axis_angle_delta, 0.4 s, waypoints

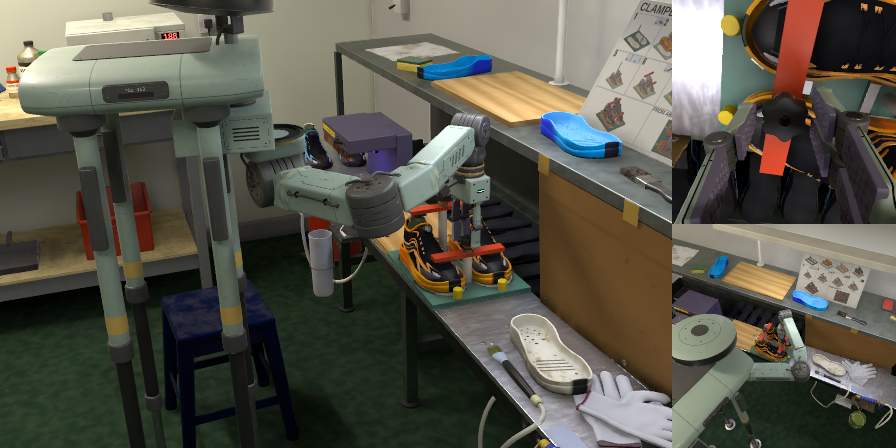R 639 -54 128, 0 0 -100, -34 94 0, 44. Base. Camera 209 -1671 859, 8 92 -38, 99 -10 -5

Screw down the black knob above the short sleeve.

position: 0.0 0.1 0.0; rotation: 0.03 -0.06 -1.00 0.2; gripper: 2.7
